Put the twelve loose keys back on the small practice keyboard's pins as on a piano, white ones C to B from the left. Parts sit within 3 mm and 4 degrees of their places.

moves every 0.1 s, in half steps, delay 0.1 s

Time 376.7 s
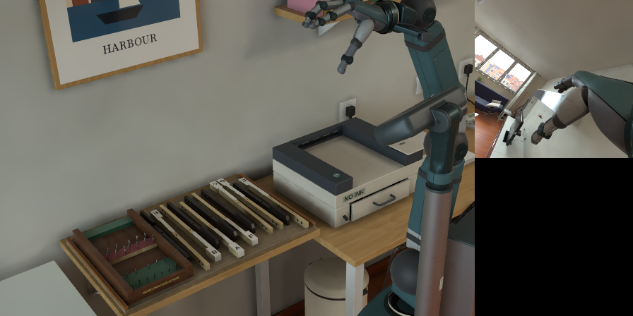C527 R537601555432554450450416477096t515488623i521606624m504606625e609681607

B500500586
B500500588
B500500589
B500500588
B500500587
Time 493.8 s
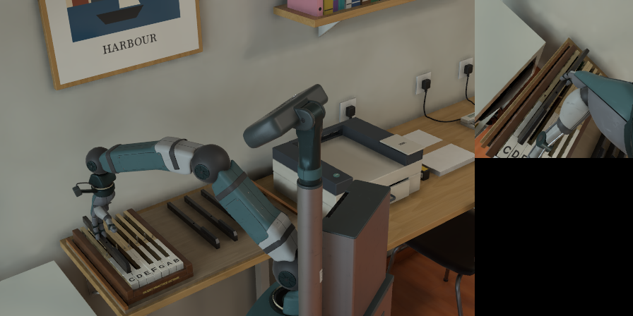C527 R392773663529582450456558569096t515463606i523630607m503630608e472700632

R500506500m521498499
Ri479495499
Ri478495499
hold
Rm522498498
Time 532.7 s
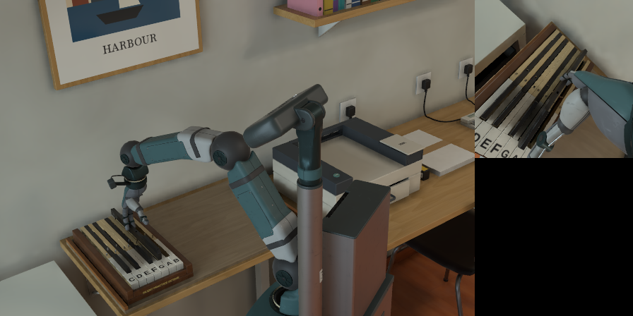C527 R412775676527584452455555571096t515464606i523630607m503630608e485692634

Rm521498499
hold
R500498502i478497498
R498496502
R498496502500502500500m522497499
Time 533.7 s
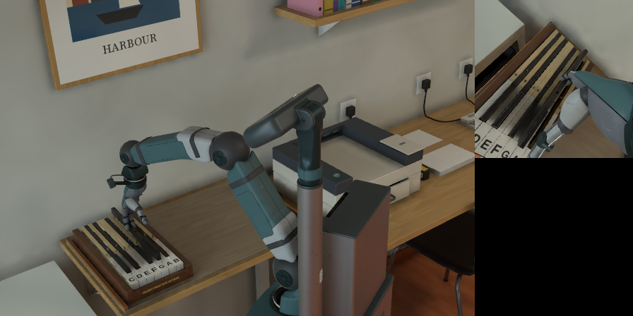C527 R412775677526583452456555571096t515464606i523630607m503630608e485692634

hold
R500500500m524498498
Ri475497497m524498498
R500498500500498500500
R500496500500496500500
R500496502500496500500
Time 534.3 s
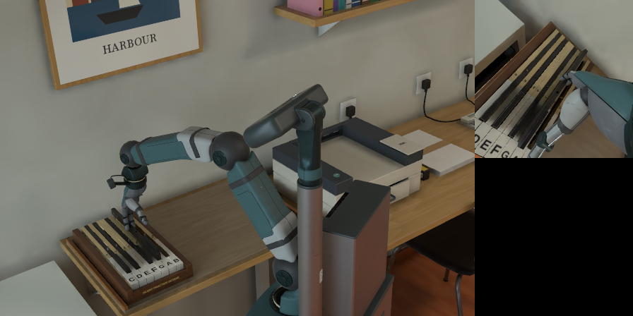C527 R412775676527583452456555571096t515464606i523630607m503630608e485692634

R500500502
Ri475496497
R500504500
hold
hold
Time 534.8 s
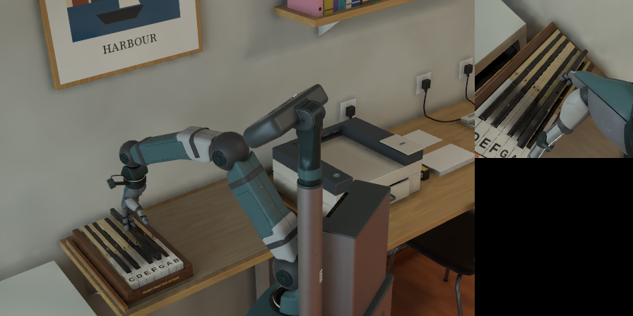C527 R412775677528583452454555570096t515464606i523630607m503630608e484692634

hold
R500496502500502502500
R500496502500504502500
hold
R500500500500502500500
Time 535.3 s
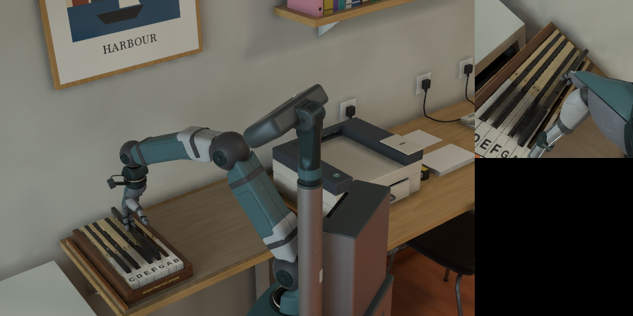C527 R412775676526583452456555571096t515464606i523630607m503630608e485692634

hold
R500502502
R500502502500498500500
hold
hold
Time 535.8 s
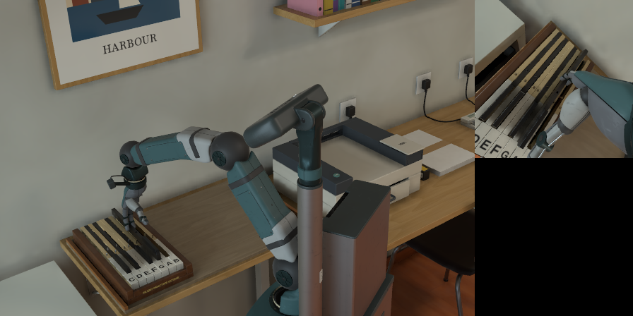C527 R412775677527583451456555570096t515464606i523630607m503630608e484692634

Rm525498498
R500500500
R500504500
R500508500502498502500
R502510502
R502508502
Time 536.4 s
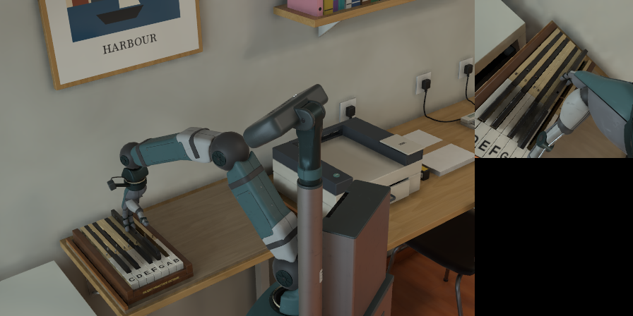C527 R412776676527584452455555570096t515464606i523630607m503630608e484692634

R502506502500500500500
hold
hold
hold
Rt504502502i499501499m501501500
Rt528522511i502506497m502505500
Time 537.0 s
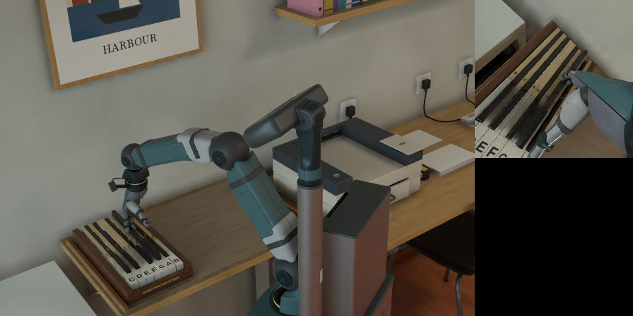C527 R412777677527584452454554570096t515464606i523630607m503630608e484692634

Rt555557509i504509494m502515498
Rt556591490i505514488m503523493
Rt530596471i505512489m503524489
Rt503568473i506507492m503517489
Rt491537482m502506494
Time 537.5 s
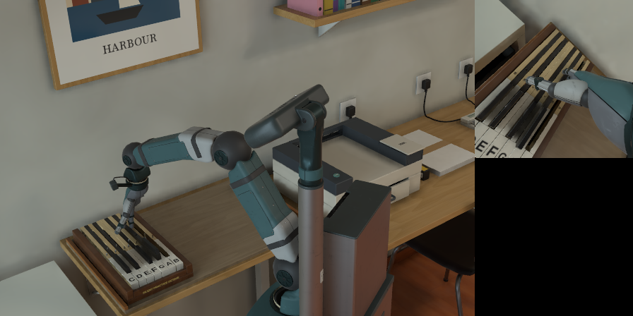C527 R413776677526585453454553571071t581563597i531645595m504653602e485692634

Rt491514494m502504495
Rt494506498i501500500m502504494
R496496500497500494500t496503500
R496478502495498491500
R499470492493498489500
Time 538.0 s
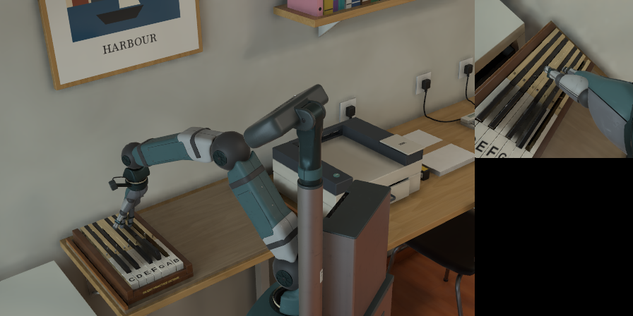C527 R413776677527583452455555570049t570587587i534646593m506657598e485692634

R501472472493500491500m501503496
R502488464495500493500m500501498
R503510470m499500499
R506524482m499499501
R505524490500500500500
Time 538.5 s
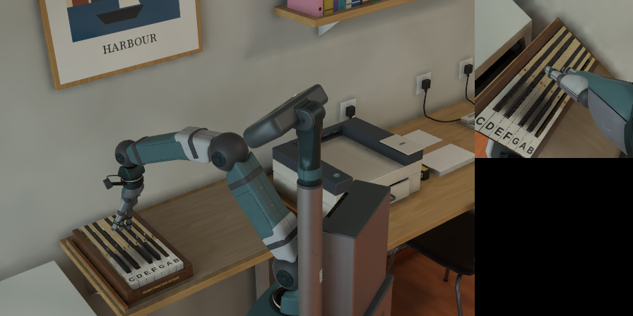C527 R413773671532580449458560568049t569588587i534646593m506657597e484692633

R504516496
hold
hold
Rm500499502
hold
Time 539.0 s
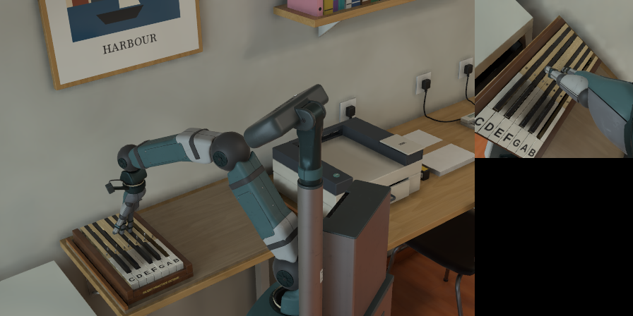C527 R414775670531581450457559568049t569588587i534646593m506658596e485691632

R502496502i499489512m500487515
R504478502
R521466514i498488512
R547462533i499495505m500490508
R571474549i499495504m500497502
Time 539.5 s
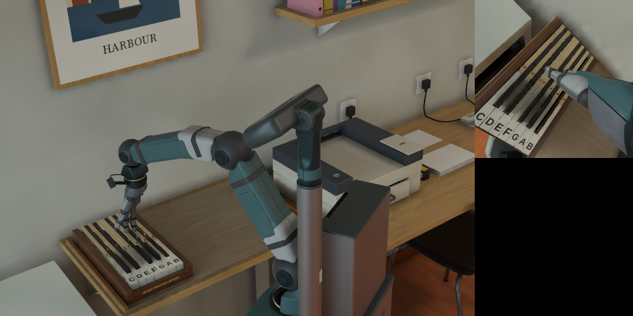C527 R416771672531580449457560568037t569588587i533634606m506645611e486691632

R583490559m500496503
R586500561i500498501m500497502
R588502563t499500500i499495504m500493505
R588504563i500500501m500499500
R586504561i500501499
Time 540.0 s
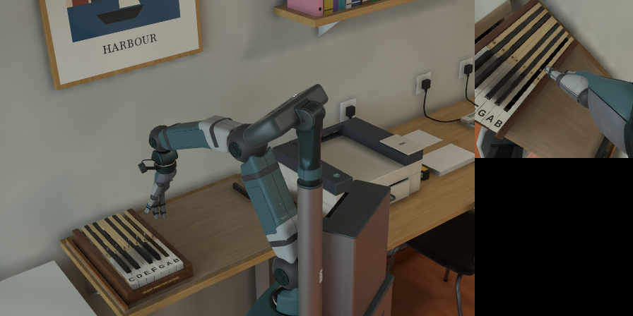C527 R438769687532580449458560568029t568588587i532628611m506637617e496687634

R586504561t501500500m500503498
R588502561500500500500
R588504563
R588504561
R586504561500500500500
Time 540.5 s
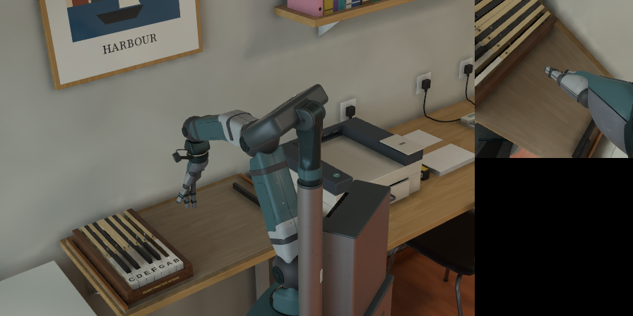C527 R461770702532580449458560568032t569588587i532630609m506640615e503686637

R586504561
R588504563
R588504563500500500500
R588504561
R586504561
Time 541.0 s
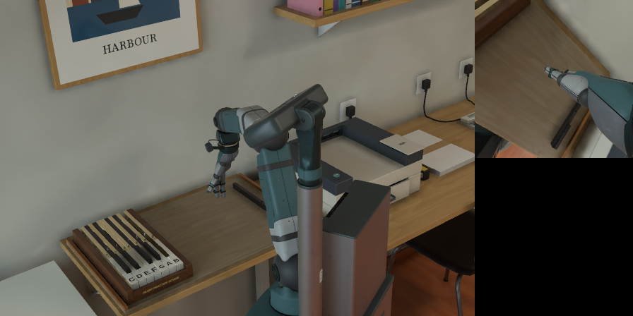C527 R483771717531580449458560568032t569588587i532630609m506640615e509688644

R586504561
R583506559500500500500
R573510552
R560516542
R539522528
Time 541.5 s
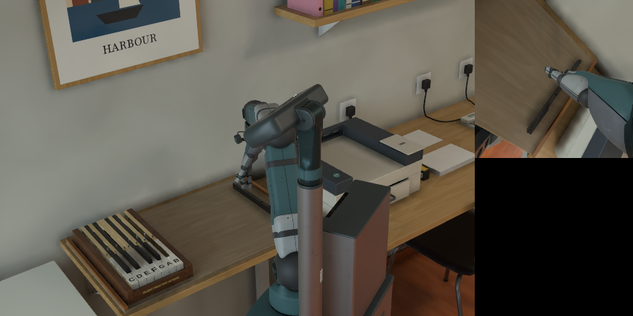C527 R504772732531580448459560568032t569588587i532630609m506640615e515693654

R521524514
R508518505
hold
R498502500
R498500500
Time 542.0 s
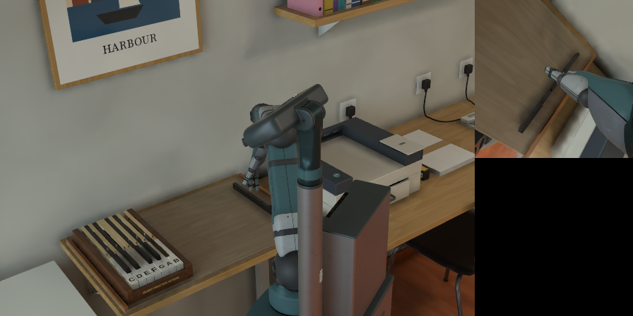C527 R509777734531580448458560568032t569588587i532630609m506640615e517695658

hold
hold
R500514502
R498530502
R498540502
R500536500
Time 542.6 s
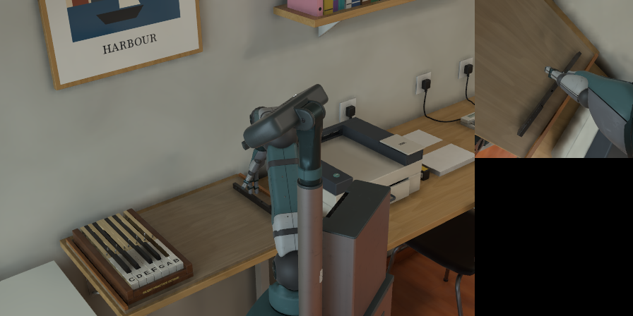C527 R508780735531580448458560568032t569588587i532630609m506640615e516696659

R500530500
R500522500
hold
hold
hold
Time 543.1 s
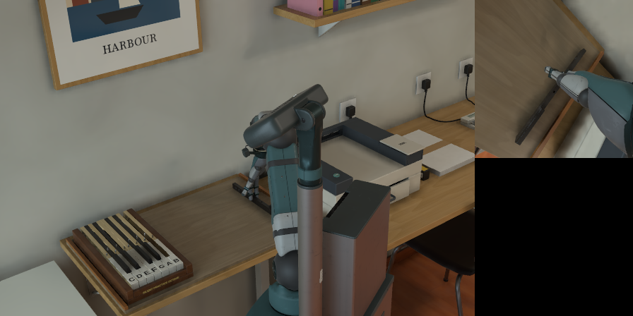C527 R508786735531580449458560568032t569588587i532630609m506640615e516697660

R500502500t507488505i498500500m500499500
Rt509454522i495500499m499498499
Rt488418531i492500499m499496497
Rt451399518i495500498m499489497
Rt443423502i496500499m500494496
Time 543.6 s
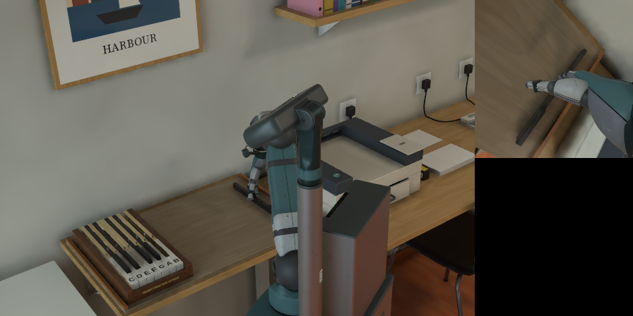C527 R508786735531580449458560568090t570528615i527630608m504636613e516697660

Rt457455488i496500499m501500495
Rt480480488m501500495
Rt492491493i495500500m502500496
Ri494499500m503499498
Ri494500500
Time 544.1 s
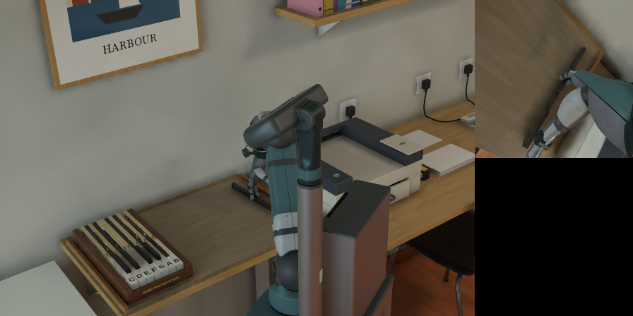C527 R508786735531580449458560568096t516464607i525630607m502631607e516697661

Ri493499500
Ri493499500m504500500
R500484498i493499500m505499500
R500462498m506499501
R498432498i493499500
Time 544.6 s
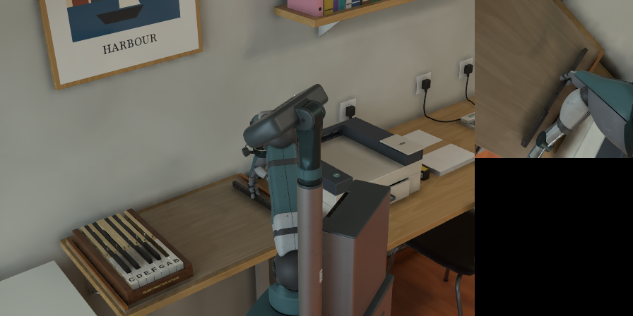C527 R508784735531580449458560568096t515464606i523630607m501630607e516697660

R492412495m507500501
R470416483i492499500m508500501
R441438464
R421468450m509499501
R411486445
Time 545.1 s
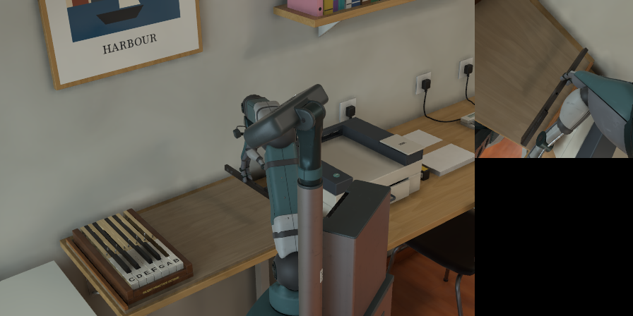C527 R500766730531580449458560568096t515464606i523630607m502631608e515693654

R409498443i491499500
R407500444m510499500
R407500442
R409500443i490499499m511499500
R409500443
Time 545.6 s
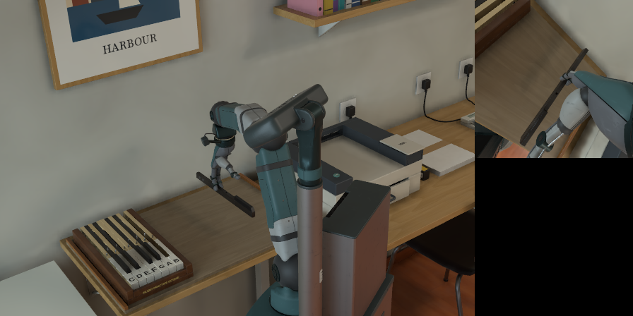C527 R476766716531580449458560568096t515464606i523630607m502630608e508689645

R407498444m511499500
R407500444i489500499m512499500
R409500443
R409500443
R409498443i488499499m513499500
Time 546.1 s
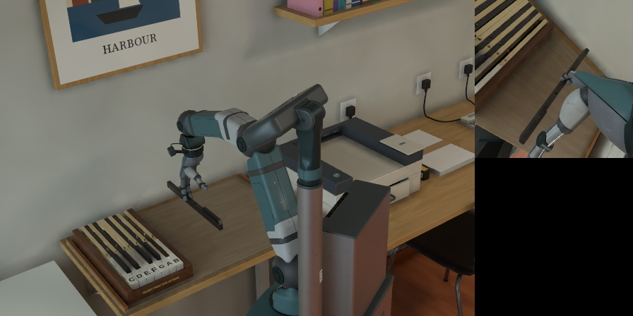C527 R453766701532580449458560568096t515464606i523630607m502631608e501688639

R407500442m513498500
R409500445
R411500445i487499499m514498500
R413500447
R424504452
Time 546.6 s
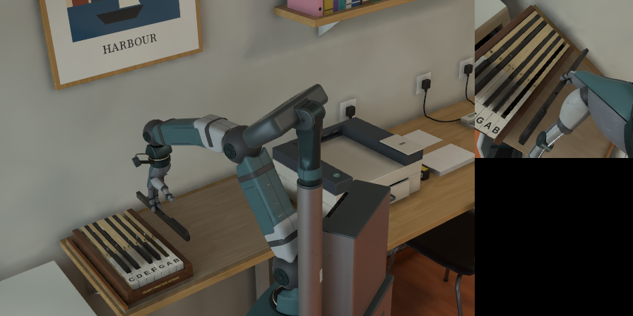C527 R429766687532580448458560568096t515464606i523630607m502630608e492690637

R438510462i486499499m515498500
R460514476i486498499
R479518488
R492514495i485498499
Rm516498500
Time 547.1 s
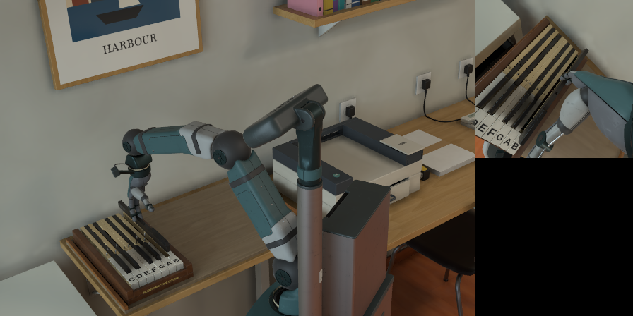C527 R417769680532580448459560568096t515464606i523630607m503630608e485693636

R500502500
hold
Ri484498499m517498500
hold
hold
R502502502502498502500i483498499
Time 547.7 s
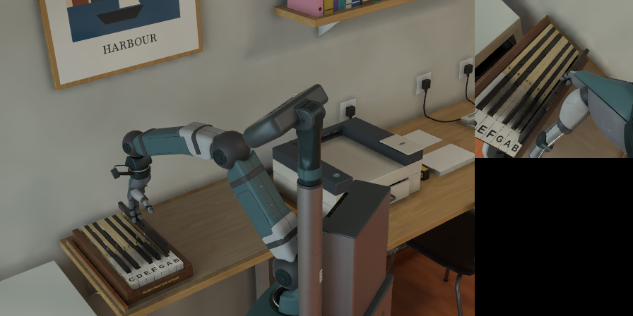C527 R417770680531580449458560568096t515464606i523630607m503630608e485693636

R502506504m518497500
R502510502502498502500
R500510502502500502500i482497499
R500508500m519497500
R502508500
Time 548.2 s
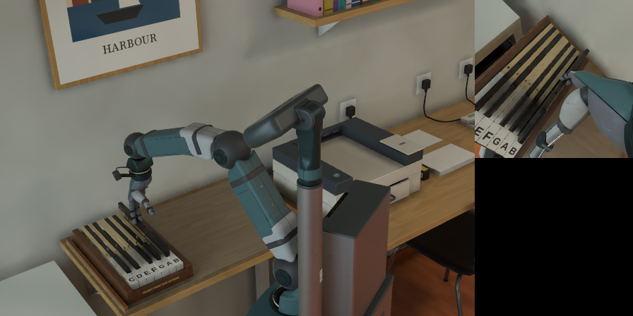C527 R417771681531581450457559568096t515464606i523630607m503630608e486693636

R500510500i481497498
R500510500
R500506500m520498499
hold
Ri480498498
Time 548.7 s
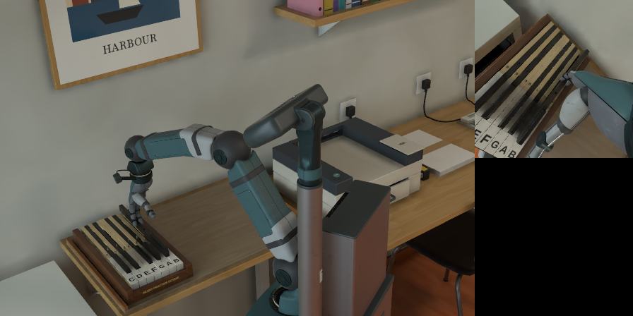C527 R417774681530581450457559569096t515464606i523629607m503630608e485693636

hold
R500500500m521497499
Ri479497498
hold
R500502502i479496498
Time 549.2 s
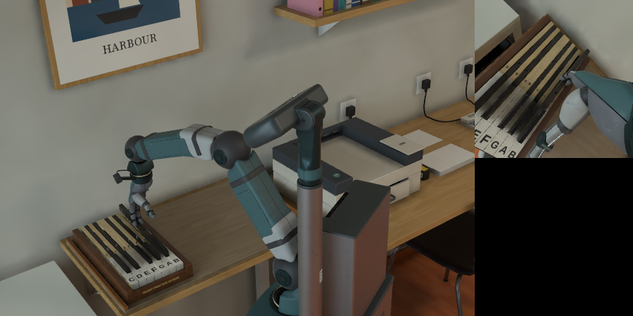C527 R417774681530581450457559569096t515464606i523630607m503631608e485693636

R498508502498500498500m522497500
R498510502496500496500i478496499
R500510502
R500506504498500498500i477496498m523496499
hold
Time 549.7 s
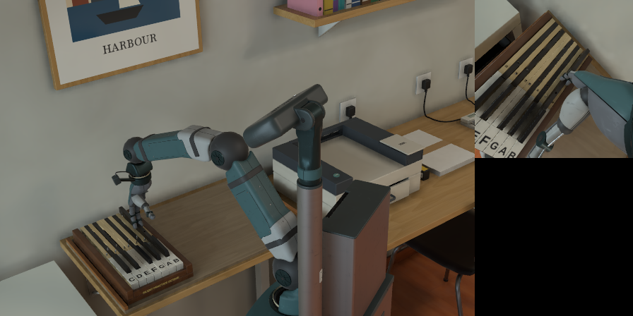C527 R417775681532580449458561568096t515464606i523630607m503631608e484694638

hold
R502500500
Ri498500500m501501500
Rt506505504i499502499
Rt533528512i503507496m502507500
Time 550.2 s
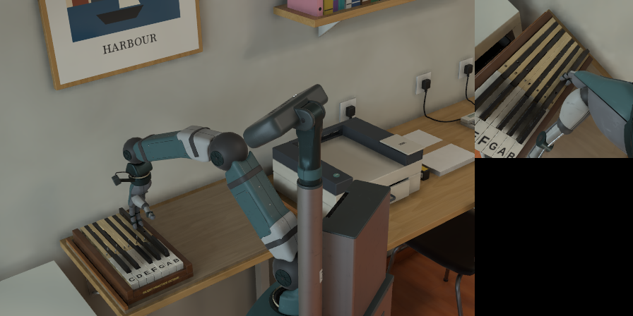C527 R417776681533579449458561567096t516464606i524630607m502630608e483694638

Rt557564507i505512491m503517497
R500502500t552595486i505513489m503522493
Rt523593470i504508492m503522489
Rt501561473i505505494
Rt491530485m503511490
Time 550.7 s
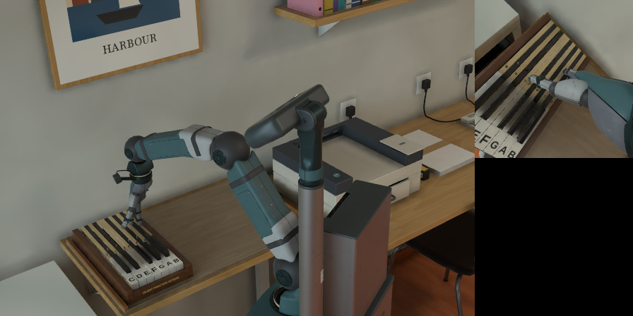C527 R417774681531581449457559568065t579567597i531644596m504649606e484694637

Rt492512495i503501498m503509490
Rt494506499m503507491
R500496502t497503499m503505493
R502480500498498498500
R506476484
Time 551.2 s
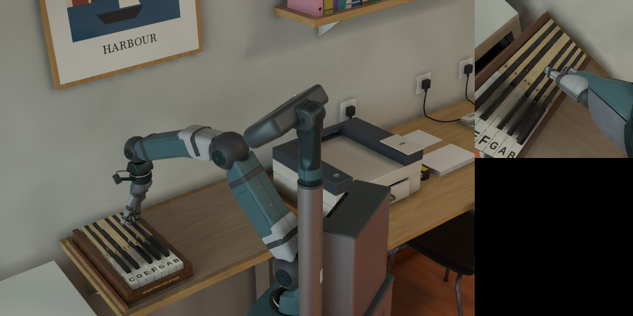C527 R417774682532580449458560568051t569587587i534646593m506660594e484694637

R510482461500500500500m500499502
R508502459m499497504
R505518472m498497504
R503524488
R505522494
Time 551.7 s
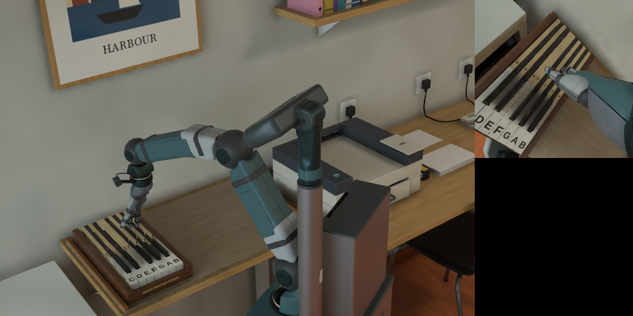C527 R419774675532580449458560568049t569587587i534646593m506657597e487691633

R504514496
hold
Rm500499502
hold
Rm500498503
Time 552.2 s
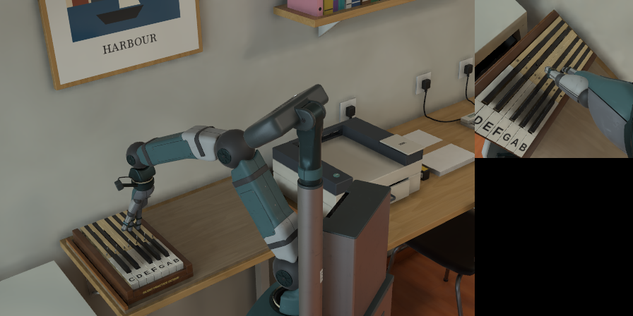C527 R419775674531581450457559569050t569587587i534646593m506658596e488690633

R502494502
R504476502
R510450497
R519428488498498498500
R532426477m500501499
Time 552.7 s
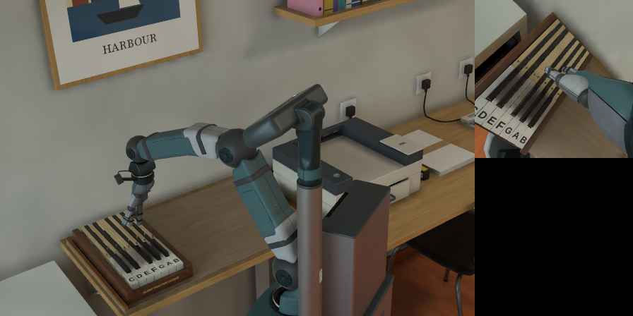C527 R421769674531580449458560568049t569587587i534646593m506656599e489689632

R543434468500496500500
R548448467500494500500
R543458468
R530472479
R520482486
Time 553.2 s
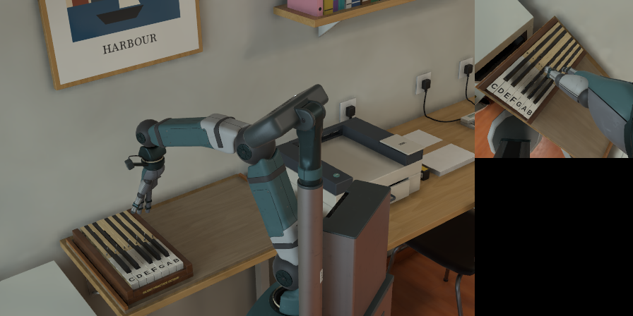C527 R431754666533580450455560567049t569587587i534646593m506657598e500683624

R511490493498498498500
R504496496
hold
hold
hold
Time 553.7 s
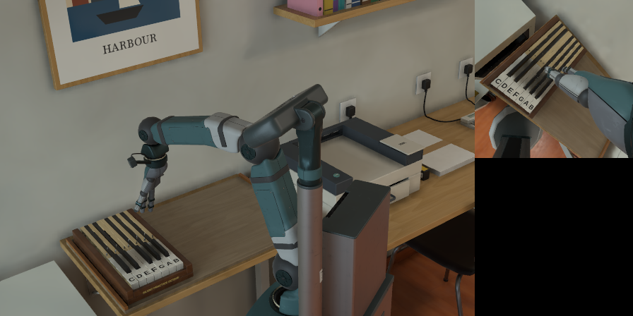C527 R433753664534580450455560566049t569587587i534646593m506657598e503682622

hold
hold
hold
hold
hold
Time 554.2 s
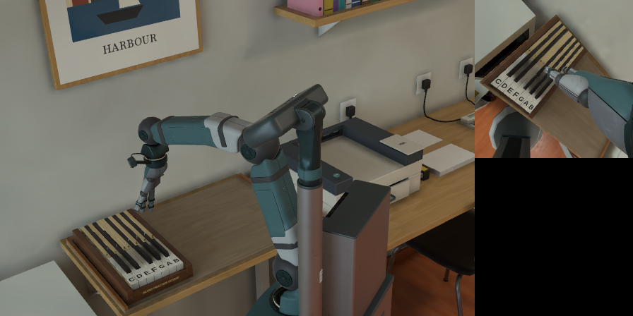C527 R433753664534580450455561566049t569587587i534646593m506657598e503682622

done
